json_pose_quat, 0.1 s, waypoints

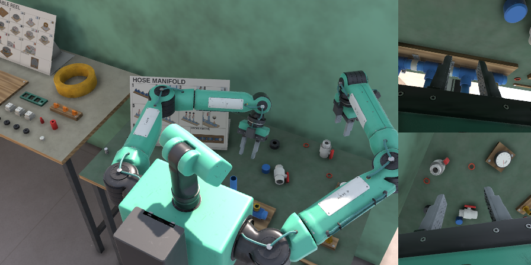R 701 -267 257, 1 0 -100, -73 -68 -1, 60. L 544 34 113, -50 1 -87, 1 -100 -1, 39. Base. Camera -550 -434 1443, 59 37 -71, 49 -87 -5
{"right": {"position": [0.701, -0.267, 0.257], "rotation": [0.001, -0.916, 0.400, -0.005], "gripper": 0.060}, "left": {"position": [0.544, 0.034, 0.113], "rotation": [0.005, -0.966, -0.006, 0.259], "gripper": 0.039}, "base": [0.000, 0.000, 0.000]}

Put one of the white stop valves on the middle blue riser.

{"right": {"rotation": [0.002, -0.917, 0.400, 0.000]}, "left": {"position": [0.574, 0.001, 0.100], "rotation": [-0.017, -0.953, -0.063, 0.296]}, "base": [0.000, -0.001, 0.000]}
